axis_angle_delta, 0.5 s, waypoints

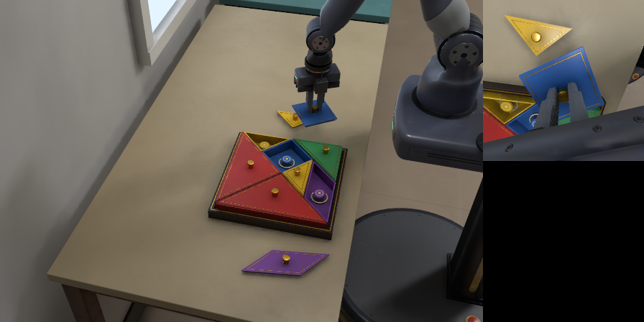R 388 44 113, 0 -1 -100, -90 -44 0, 16. Base. Camera 231 1281 1075, 21 -70 -68, -96 -27 -2

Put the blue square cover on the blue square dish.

position: 3.9 11.3 -0.7; rotation: 0.07 -0.03 1.00 10.6; gripper: 0.0
base: 0.0 0.0 0.0
